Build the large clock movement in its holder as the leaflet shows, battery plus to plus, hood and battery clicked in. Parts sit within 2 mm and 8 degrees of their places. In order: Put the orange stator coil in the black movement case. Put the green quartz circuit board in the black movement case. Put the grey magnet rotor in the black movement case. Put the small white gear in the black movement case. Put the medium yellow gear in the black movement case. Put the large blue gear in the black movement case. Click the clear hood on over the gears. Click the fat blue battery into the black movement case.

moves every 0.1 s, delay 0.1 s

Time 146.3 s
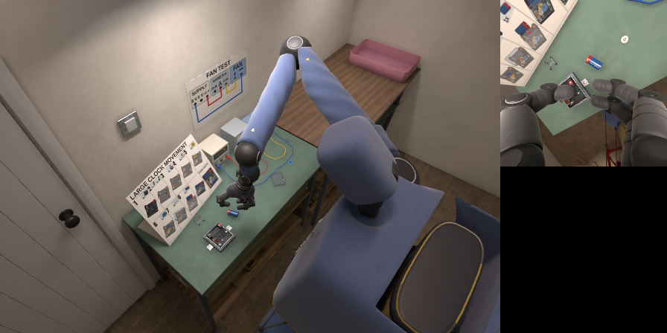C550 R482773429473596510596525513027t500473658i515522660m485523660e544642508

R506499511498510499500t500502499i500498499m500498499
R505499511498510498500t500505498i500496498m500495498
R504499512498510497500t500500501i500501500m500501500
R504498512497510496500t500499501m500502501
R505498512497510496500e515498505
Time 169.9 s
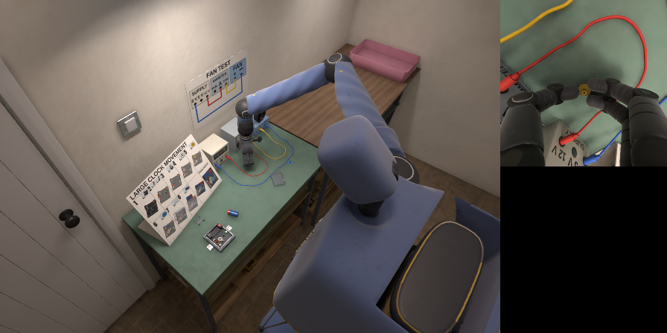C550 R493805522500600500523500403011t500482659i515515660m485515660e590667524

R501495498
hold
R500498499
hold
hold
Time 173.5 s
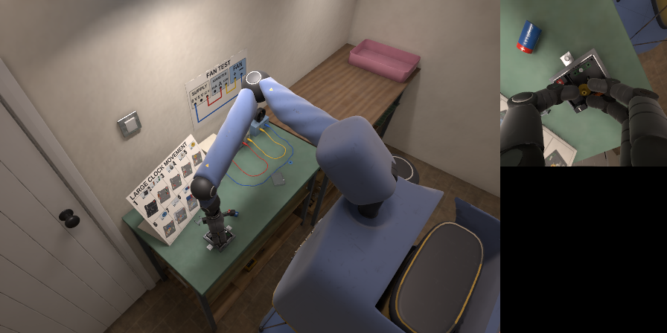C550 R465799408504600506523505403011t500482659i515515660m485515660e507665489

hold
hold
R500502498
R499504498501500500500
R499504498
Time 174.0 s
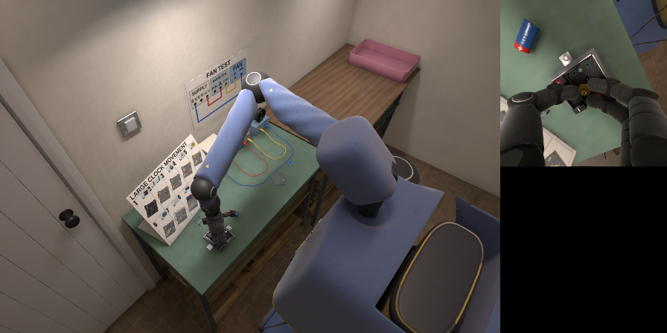C550 R465800408504600506523505403011t500482659i515515660m485515660e507666488

R500502498
R501501499
hold
hold
hold
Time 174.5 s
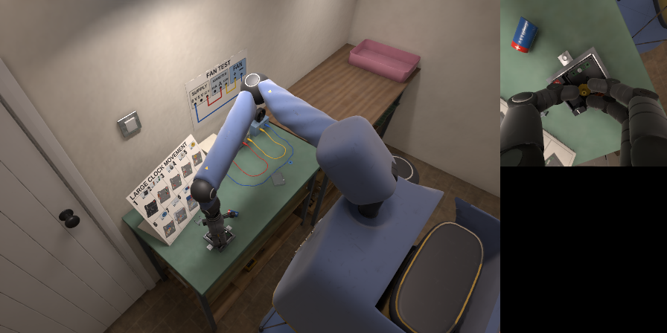C550 R465801408504600506523505403011t500482659i515515660m485515660e506667488

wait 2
R500500499
hold
R500500499
R500501499
hold
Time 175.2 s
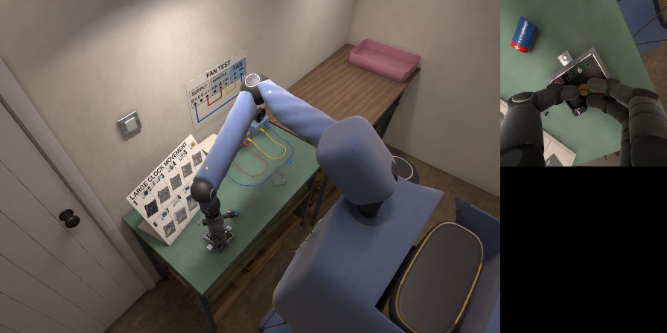C550 R465802408504600506523505403011t500482659i515515660m485515660e506668488

R500501499
R500501499
Rt500503498m500499500
hold
hold
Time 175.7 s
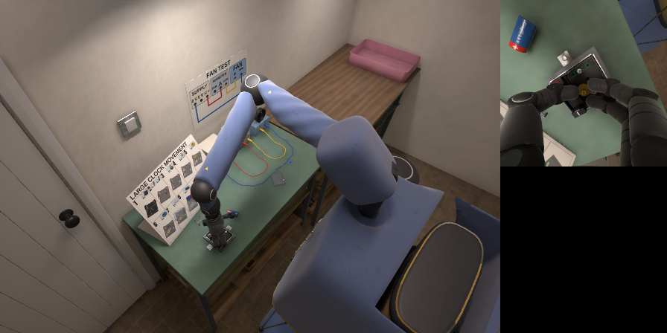C550 R465802408504600506523505403011t500482659i515515660m485515659e506668488

hold
hold
hold
Rt500502499i500499500
Rt500501500m500499500
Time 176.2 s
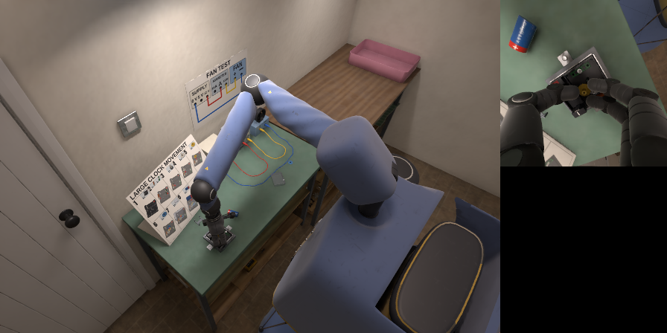C550 R465802408504600506523505403011t500482659i515515660m485515659e506668488

Rt500499500i500501500m500501500
Rt500498500i500503500m500502500
Rt500497500m500503500
R500499498t500498500
hold
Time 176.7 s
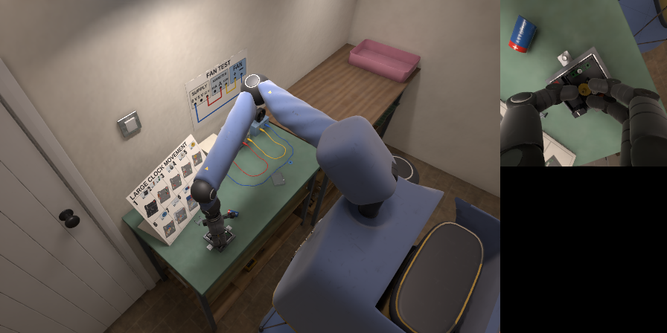C550 R465802408504600506523505403014t500480659i515516660m485516659e506668488

Rm500502501
hold
Ri500502500
hold
R500499499
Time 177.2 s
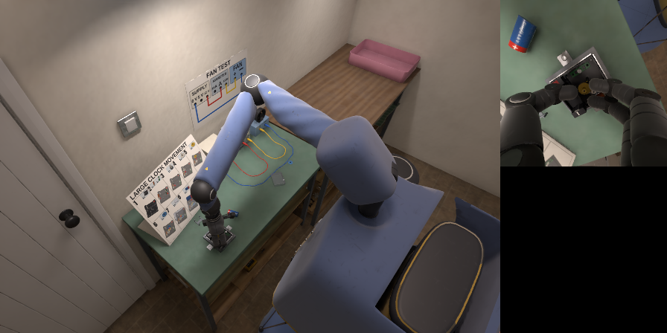C550 R465802408504600506523505403017t500479659i515518660m485518659e506668488

R500496499
R501491499
R501482499
R502475501500500501500e508481505
R506470506500499502500e516476511
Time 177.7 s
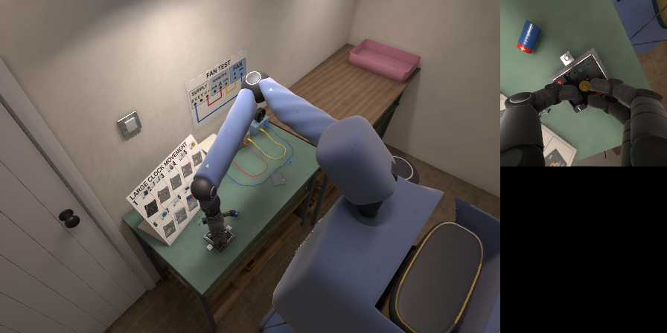C550 R465797409504600506523505403018t500479659i515519660m485519660e507665488

R510468511500497504500t500496500i500504500m500505500e524476516
R516471518500496505500t500494500i500507501m500507501e533479522
R521475524500495505500t500494500m500507500e542482528
R526479531500495504500i500504500m500504500e551486532
R530482536500495504500e558489532
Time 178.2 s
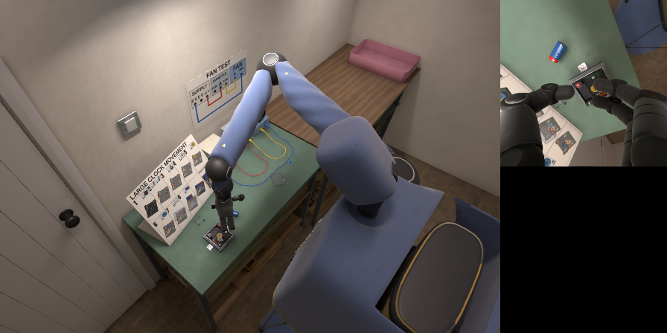C550 R475781421494600506529508405030t500473659i515525660m485526660e527651501

R532486538501495504500e561492531
R534491539503495504500e562496529
R534495539503495503500e563500526
R533497539504495503500e563503523
R533498539505495503500e564504520
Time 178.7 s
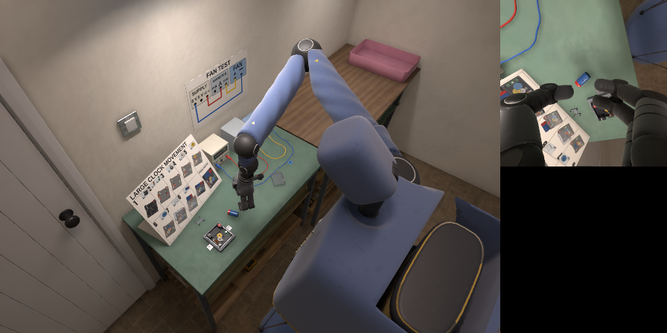C550 R493777443485599509538514409031t500472659i515526660m485526660e561648516

R533499539505495502500e566506517
R533499539505495501500e566506513
R532499539504496500500e565507509
R532499539504496498500e564508507
R533499539503496497500e561507502
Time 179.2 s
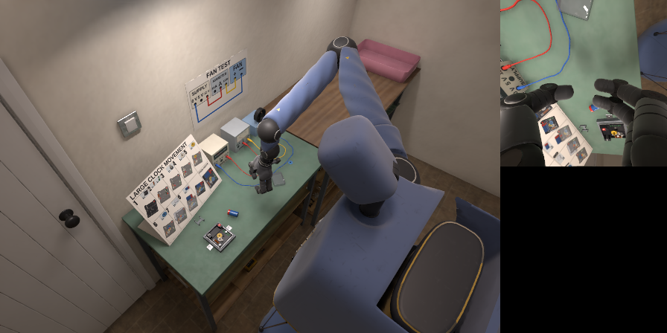C550 R510777466483597515546521414031t500472659i515526660m485526660e596651523

R532499540502495495500e561506500
R532499540501495494500e560507498
R532499540500496494500e555508495
R532500539499496494500e552507493
R532503540498495495500e551511491
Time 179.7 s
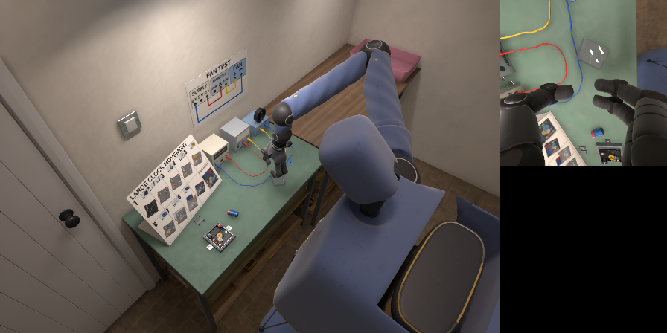C550 R526777487490598514554517418031t500472659i515526660m485526660e621654522

R531507540498495495500e546514491
R531513540498496495500e540515492
R531518538497496496500e536516491
R528522534497495497500e530515492
R524527530497495497500e520515495
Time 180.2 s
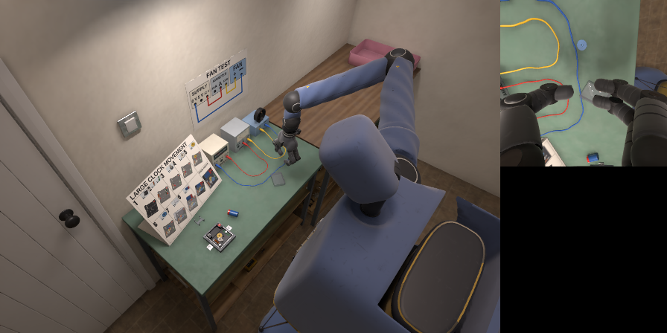C550 R543785509496600507563508423031t500472659i515526660m485526660e644660517

R519531524496496498500e509512498
R514533518496497498500e504514500
R510529512498498499500e503517500
R506523506e502518500
R503514502500500500500e503513500
